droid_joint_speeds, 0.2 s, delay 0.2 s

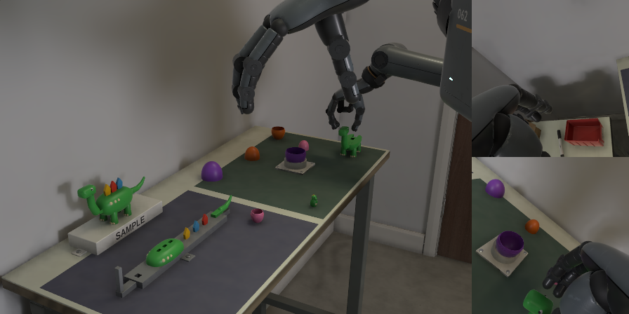R joints -50 14 46 125 52 -60 -8, 167 -598 110, 2 3 -100, 85 -52 0, 36, tips 17 20 124, 26 73 125, 6 73 125, -13 41 66. L joints -50 107 74 134 90 -70 53, 468 276 456, 0 0 -100, -100 0 0, 96, tips 17 13 122, 29 -106 123, 6 -107 125, -18 -107 121. Torso joints 735. Base. Camera 585 879 631, -7 -92 -38, -100 8 0

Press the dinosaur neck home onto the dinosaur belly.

[0.21, 0.24, -0.03, -0.46, -0.04, 0.10, -0.10, 0.62, 0.000, 0.000, 0.000, 0.000, 0.000, 0.000, 0.000, 0.000, 0.000, 0.000, 0.000, 0.000, 0.00, 0.00, -0.01, -0.01, 0.00, 0.01, -0.01, 0.00, 0.000, 0.000, 0.000, 0.000, 0.000, 0.000, 0.000, 0.000, 0.000, 0.000, 0.000, 0.000, 0.000, 0.000, 0.000, 0.00]
